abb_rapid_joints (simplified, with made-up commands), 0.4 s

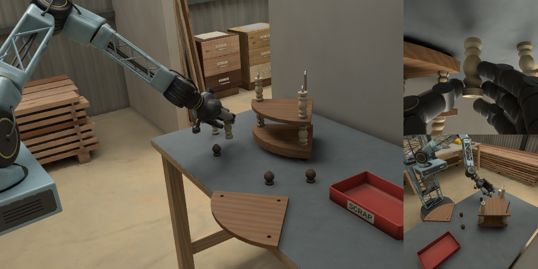R joints -51 60 -53 110 -36 -40 -20, 877 180 112, 76 17 -62, -21 98 2, 24, tips 0 -22 176, 30 17 177, 0 25 179, -30 15 177. Torso joints 474. Base. Camera 13 -1014 684, 49 78 -39, 82 -56 -10
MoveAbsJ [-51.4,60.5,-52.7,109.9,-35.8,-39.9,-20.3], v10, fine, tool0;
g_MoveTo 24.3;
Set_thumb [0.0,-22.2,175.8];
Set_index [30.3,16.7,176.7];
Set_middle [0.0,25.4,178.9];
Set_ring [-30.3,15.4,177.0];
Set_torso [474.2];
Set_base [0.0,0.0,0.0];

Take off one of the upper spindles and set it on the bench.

MoveAbsJ [-51.6,63.8,-52.8,109.5,-33.1,-41.7,-20.4], v80, fine, tool0;
g_MoveTo 10.6;
Set_thumb [0.0,-22.2,175.3];
Set_index [30.3,17.1,177.3];
Set_middle [0.0,24.4,178.4];
Set_ring [-30.3,16.0,177.6];
Set_base [0.2,0.0,0.0];
